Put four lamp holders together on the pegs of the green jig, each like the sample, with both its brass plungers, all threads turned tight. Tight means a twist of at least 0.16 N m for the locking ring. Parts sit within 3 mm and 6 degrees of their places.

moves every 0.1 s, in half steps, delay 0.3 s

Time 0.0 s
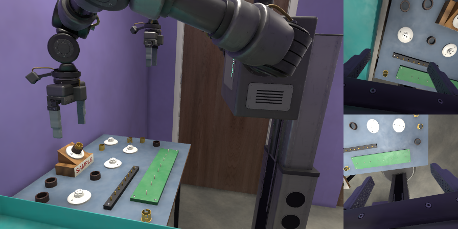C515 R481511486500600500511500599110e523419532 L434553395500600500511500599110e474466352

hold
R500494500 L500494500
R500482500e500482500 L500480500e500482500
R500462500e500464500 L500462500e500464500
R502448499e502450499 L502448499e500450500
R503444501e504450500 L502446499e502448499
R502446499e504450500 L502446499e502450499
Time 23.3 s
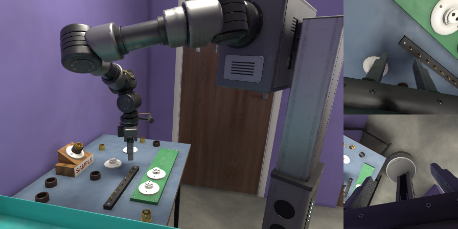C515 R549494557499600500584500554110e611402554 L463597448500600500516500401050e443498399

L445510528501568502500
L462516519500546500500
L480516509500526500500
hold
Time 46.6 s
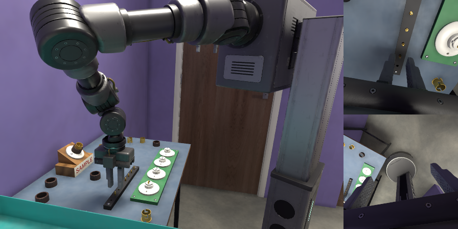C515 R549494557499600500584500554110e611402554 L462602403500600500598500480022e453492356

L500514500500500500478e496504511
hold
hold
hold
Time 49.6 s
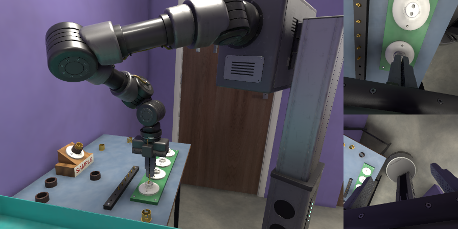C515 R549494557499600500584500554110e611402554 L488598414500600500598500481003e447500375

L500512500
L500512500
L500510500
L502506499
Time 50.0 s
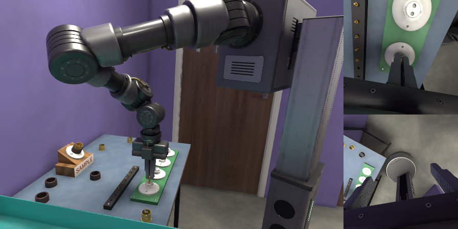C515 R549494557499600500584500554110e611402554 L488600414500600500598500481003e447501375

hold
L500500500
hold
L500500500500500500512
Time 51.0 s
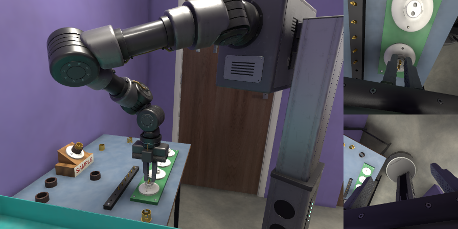C515 R549494557499600500584500554110e611402554 L488602414500600500598500480015e448503375

L491468500
L479468496500500500507
L455476491
L429488487
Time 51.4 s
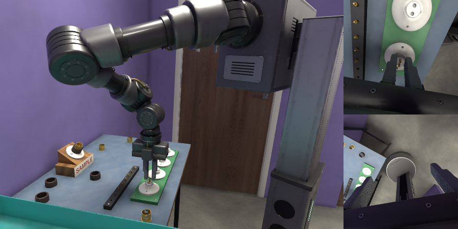C515 R549494557500600500584500554110e611402554 L488599414500600500598500480015e447502375

L410506484
L406522484e511476460
L422530486
L446528491
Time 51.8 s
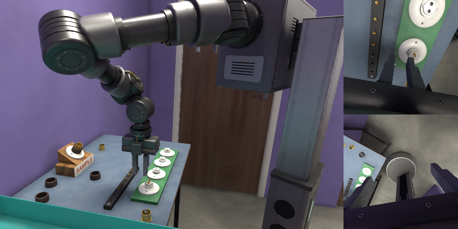C515 R549494557499600500584500554110e611402554 L478595412500600500598500480022e448495368

L472520495
L488510498
hold
hold
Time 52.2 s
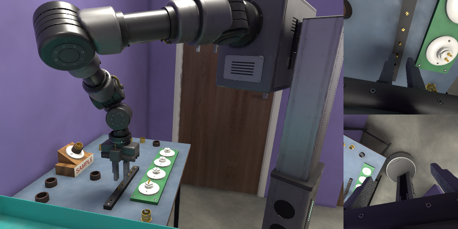C515 R549494557500600500584500554110e611402554 L464601409500600500598500480022e450493363

hold
L500508500
L499518503
L499526503
L499528503
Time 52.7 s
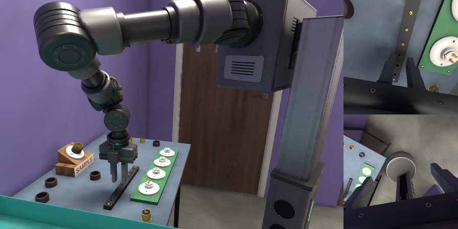C515 R549494557499600500584500554110e611402554 L463602409500600500598500480022e450493363

L500522500
L500512500500500500478
hold
hold
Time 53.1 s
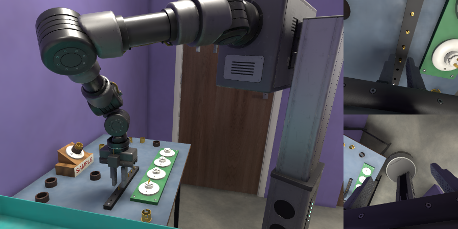C515 R549494557499600500584500554110e611402554 L463606410500600500598500480022e450496364

L502500499
hold
hold
L500498500
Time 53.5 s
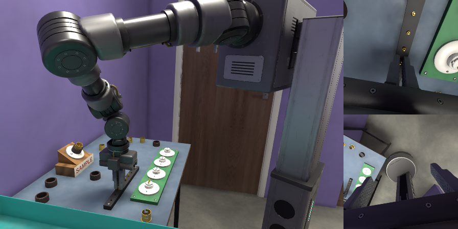C515 R549494557499600500584500554110e611402554 L463608410500600500598500480004e450496365

L500486500
L501468502
L509446507
L521434519
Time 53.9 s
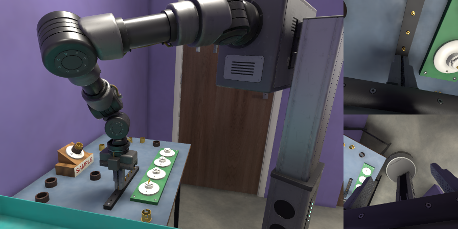C515 R549494557499600500584500554110e611402554 L463607410500600500598500480003e450496365

L542448536
L562470554e475506574
L582490569
L590496577
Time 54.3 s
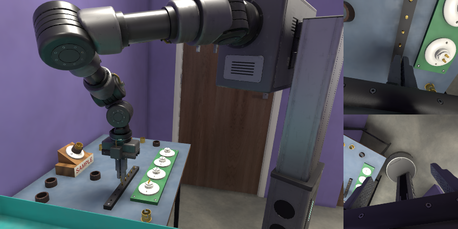C515 R549494557500600500584500554110e611402554 L466597412500600500598500481003e449493363

L590502577
L581506567
L562514547
L539518531
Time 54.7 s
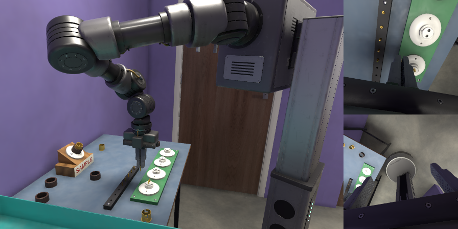C515 R549494557500600500584500554110e611402554 L481595425500600500598500480003e445496381

L517514514
hold
hold
hold
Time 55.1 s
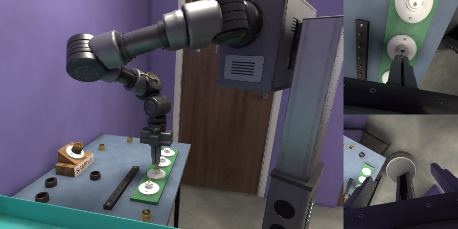C515 R549494557499600500584500554110e611402554 L492597434500600500598500481003e445504402

hold
L500502500
L500504500
L498508501
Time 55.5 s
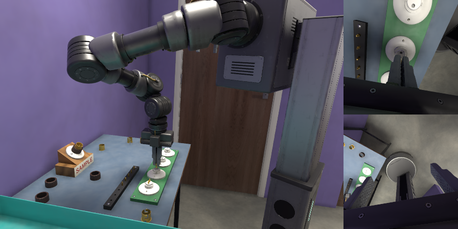C515 R549494557499600500584500554110e611402554 L493598434500600500598500480003e445505403

L498510501
L500512500
L502512499
L502512499
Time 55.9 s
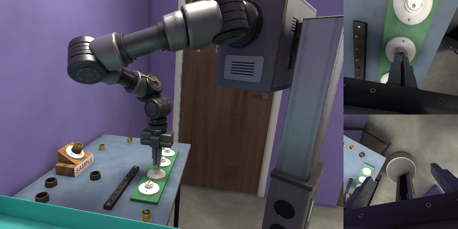C515 R549494557499600500584500554110e611402554 L492599434500600500598500480003e445505403

L500512500e501502502
hold
hold
hold
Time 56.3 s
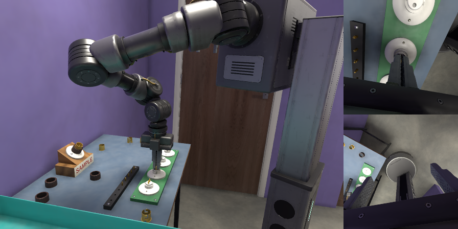C515 R549494557499600500584500554110e611402554 L492601434500600500598500480003e446507402

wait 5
L500500500500500500512
hold
hold
hold
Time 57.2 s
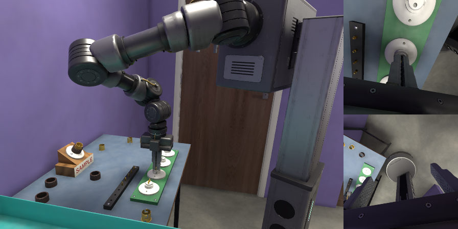C515 R549494557499600500584500554110e611402554 L492602434500600500598500480003e446507403

L500498500
L499488498
L499476498
L491468493
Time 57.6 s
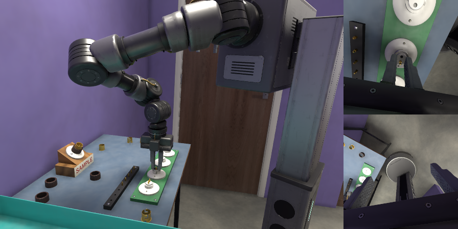C515 R549494557499600500584500554110e611402554 L492602434500600500598500480015e446507403

L479468487500500500507
L458478474
L441490460
L422500446
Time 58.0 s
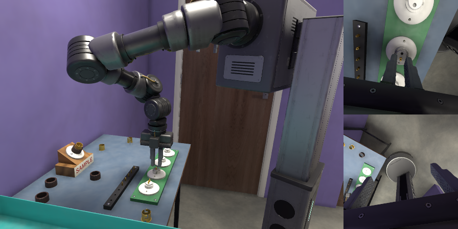C515 R549494557499600500584500554110e611402554 L492598434500600500598500480015e445504402

L414506441
L417516444
L429526452
L448530466
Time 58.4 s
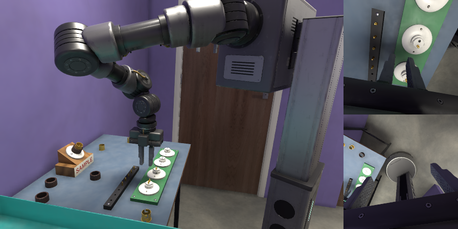C515 R549494557499600500584500554110e611402554 L481595427500600500598500480022e444498386

L465524480
L484514489
hold
hold
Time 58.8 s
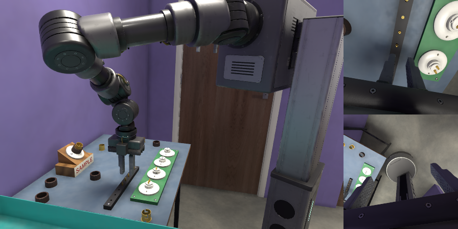C515 R549494557499600500584500554110e611402554 L467600417500600500598500480022e447495370

hold
hold
hold
L499508503e496498511
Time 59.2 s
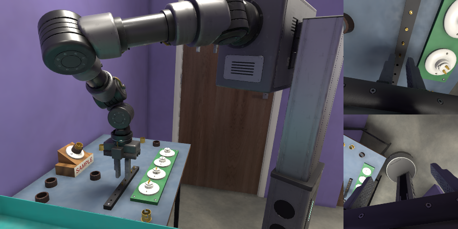C515 R549494557499600500584500554110e611402554 L465601416500600500598500480022e448495369

L500518504e496504515
L500526504
L501528502
L500522500
L499514498500500500478
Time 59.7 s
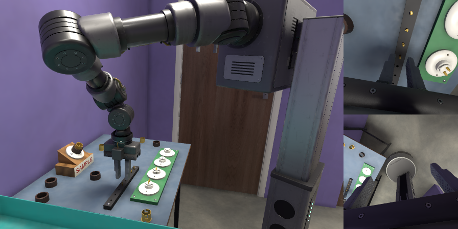C515 R549494557499600500584500554110e611402554 L465603416500600500598500480022e447495370

hold
L500502500
hold
hold
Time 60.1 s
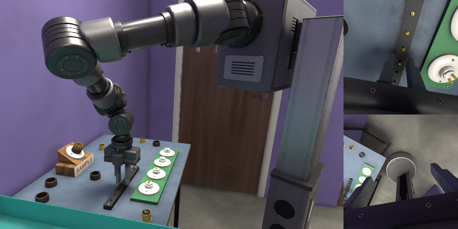C515 R549494557499600500584500554110e611402554 L465607417500600500598500480022e448498372

hold
L500498500
L500486500
L501472502
L507448506
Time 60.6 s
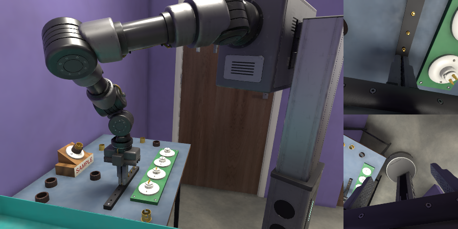C515 R549494557499600500584500554110e611402554 L465608417500600500598500480003e448498372

L518430512
L535430526
L556446539
L573470553
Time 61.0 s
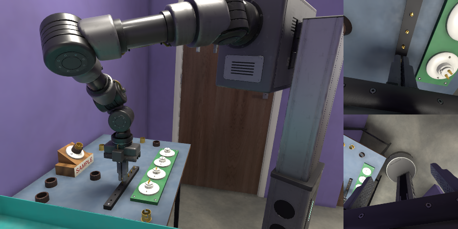C515 R549494557500600500584500554110e611402554 L465603417500600500598500480003e447496370

L584488564e478520621
L587500565
L582504558
L563516545
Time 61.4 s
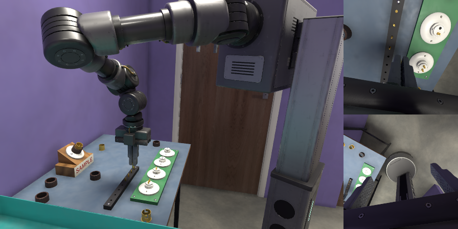C515 R549494557499600500584500554110e611402554 L475591424500600500598500480003e445494378

L543526529
L523530512
L508526503
L500518500
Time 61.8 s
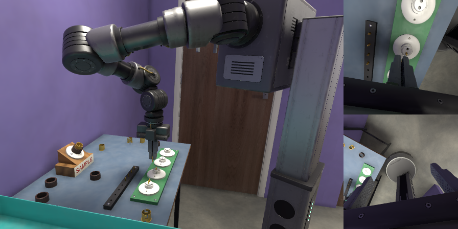C515 R549494557500600500584500554110e611402554 L490592435500600500598500480003e443500403

hold
hold
hold
hold
